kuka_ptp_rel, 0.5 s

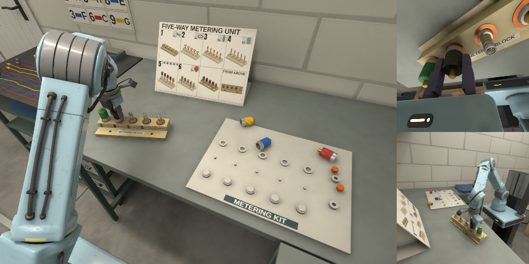R joints -5 42 35 90 -46 66 -148, 565 248 76, 1 0 -100, -4 -100 -1, 28. Torso joints 445. Base. Camera 118 -313 599, 63 33 -70, 42 -91 -5

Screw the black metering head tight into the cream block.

PTP_REL {A1 -3.93, A2 -1.67, A3 -5.65, A4 0.69, A5 5.09, A6 -1.93, A7 25.44}
GRIP(19.8)
